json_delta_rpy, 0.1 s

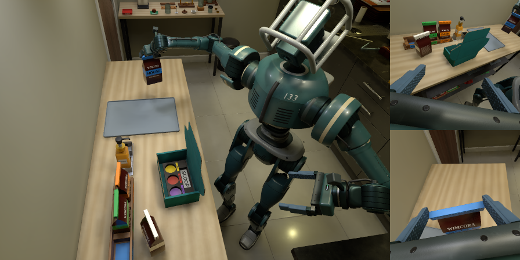R 145 -731 294, -21 -73 -65, -96 27 1, 103. L 356 242 351, 29 -81 -51, -94 -34 0, 110. Base. Camera 850 321 997, -50 -49 -72, -73 68 5

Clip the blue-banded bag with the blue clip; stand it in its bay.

{"right": {"position": {"x": -5.0, "y": 8.3, "z": 10.6}, "grip": 0.85}}
